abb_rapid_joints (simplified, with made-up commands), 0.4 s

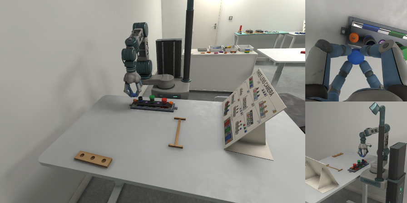R joints 83 -84 -8 126 1 61 -58, 351 -166 110, 2 -1 -100, 53 85 0, 31, tips 0 -26 155, 25 0 155, 0 24 155, -25 0 155. Torso joints 577. Base. Camera 1165 189 568, -82 -23 -52, -23 97 -7
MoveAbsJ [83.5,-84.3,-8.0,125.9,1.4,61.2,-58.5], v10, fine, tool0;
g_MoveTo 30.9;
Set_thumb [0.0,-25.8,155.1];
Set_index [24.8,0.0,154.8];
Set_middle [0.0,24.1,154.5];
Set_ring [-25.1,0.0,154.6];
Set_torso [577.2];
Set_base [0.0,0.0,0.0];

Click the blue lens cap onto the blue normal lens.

MoveAbsJ [82.3,-89.5,-12.2,131.9,0.4,60.1,-52.8], v150, fine, tool0;
g_MoveTo 16.4;
Set_thumb [0.0,-16.2,151.5];
Set_index [9.0,0.0,147.6];
Set_middle [0.0,9.9,148.1];
Set_ring [-9.3,0.0,147.5];
